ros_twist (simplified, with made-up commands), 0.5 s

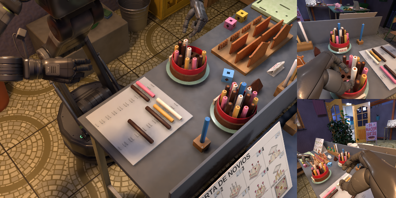R 410 -247 1157, -15 78 -61, 88 39 28, 24, tips 15 27 124, 23 66 126, 7 66 125, -10 40 66, -21 39 60. L 413 276 981, -2 -62 -79, -100 8 -3, 11, tips 16 -28 125, 15 -65 126, 7 -43 70, -10 -41 62, -21 -39 56. Base. Camera 1104 -602 1932, -45 42 -79, 68 73 0

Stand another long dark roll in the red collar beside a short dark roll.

right_twist: {linear: {x: 0.000, y: 0.000, z: 0.000}, angular: {x: 0.00, y: 0.00, z: 0.00}}
right_gripper: {position: 0.024}
right_thumb: {thumb_x: 0.000, thumb_y: 0.000, thumb_z: 0.000}
right_index: {index_x: 0.000, index_y: 0.000, index_z: 0.000}
right_middle: {middle_x: 0.000, middle_y: 0.000, middle_z: 0.000}
right_ring: {ring_x: 0.000, ring_y: 0.000, ring_z: 0.000}
right_little: {little_x: 0.000, little_y: 0.000, little_z: 0.000}
left_twist: {linear: {x: 0.037, y: -0.139, z: 0.020}, angular: {x: 0.51, y: -0.49, z: -0.48}}
left_gripper: {position: 0.011}
left_thumb: {thumb_x: 0.000, thumb_y: 0.000, thumb_z: 0.000}
left_index: {index_x: 0.000, index_y: 0.000, index_z: 0.000}
left_middle: {middle_x: -0.001, middle_y: 0.000, middle_z: 0.005}
left_ring: {ring_x: 0.000, ring_y: 0.000, ring_z: 0.005}
left_little: {little_x: -0.001, little_y: -0.001, little_z: 0.007}
cmd_vel: {linear: {x: 0.000, y: 0.000}, angular: {z: 0.000}}
